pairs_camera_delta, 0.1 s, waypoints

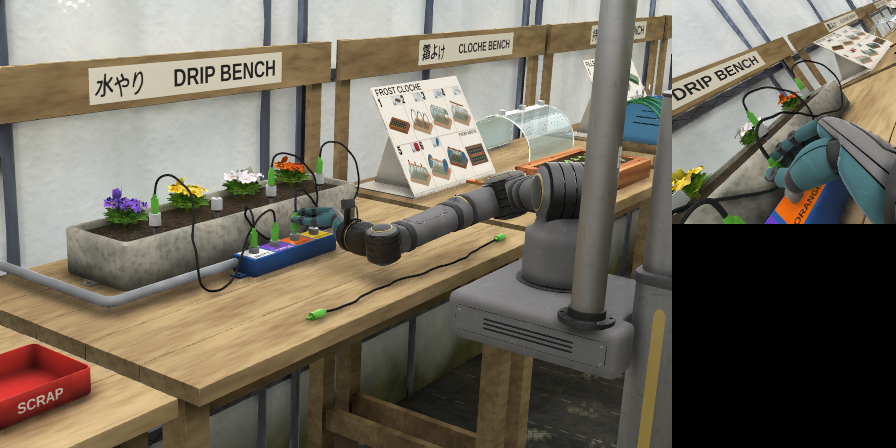R -74 -11 1929, -98 -2 22, 22 -32 92, 7, tips 14 29 104, 21 47 106, 5 49 105. Base. Camera 580, 3 -96 -26

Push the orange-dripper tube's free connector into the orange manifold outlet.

position x=-1 y=+5 z=+0 rotation rx=-0.2 ry=+0.0 rz=-0.4 grip=-7 thumb thumb_x=+1 thumb_y=+20 thumb_z=-8 index index_x=-3 index_y=-10 index_z=-4 middle middle_x=-1 middle_y=-10 middle_z=-5 | base forward=+0 left=-1 turn_left=+0.0
